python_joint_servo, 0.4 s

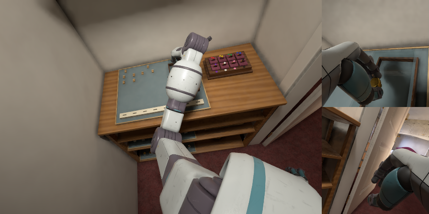R joints 1 28 -43 109 -72 -47 104, 428 -70 623, 56 13 -82, 83 -17 53, 30, tips 21 33 154, 30 83 155, 6 83 154. L joints 40 31 8 98 -8 -103 59, 668 620 904, 2 3 -100, -23 -97 -3, 19, tips 21 -33 153, 33 -73 154, 9 -73 154. Torso joints 493. Base. Camera 61 249 1604, 38 40 -83, 51 -84 -18
right.servo_j([0.016, 0.480, -0.756, 1.907, -1.252, -0.816, 1.807])
right.gripper.move(0.030)
right.move_thumb(0.021, 0.033, 0.154)
right.move_index(0.030, 0.083, 0.155)
right.move_middle(0.006, 0.083, 0.154)
left.servo_j([0.705, 0.542, 0.146, 1.708, -0.136, -1.800, 1.022])
left.gripper.move(0.019)
left.move_thumb(0.021, -0.033, 0.153)
left.move_index(0.033, -0.073, 0.154)
left.move_middle(0.009, -0.073, 0.154)
torso.move(0.493)
base.move(0.000, 0.000, 0.000)

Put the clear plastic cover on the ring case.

left.servo_j([0.711, 0.545, 0.144, 1.716, -0.128, -1.804, 1.008])
left.gripper.move(0.003)
left.move_thumb(0.024, -0.064, 0.143)
left.move_index(0.031, -0.057, 0.148)
left.move_middle(0.008, -0.060, 0.148)
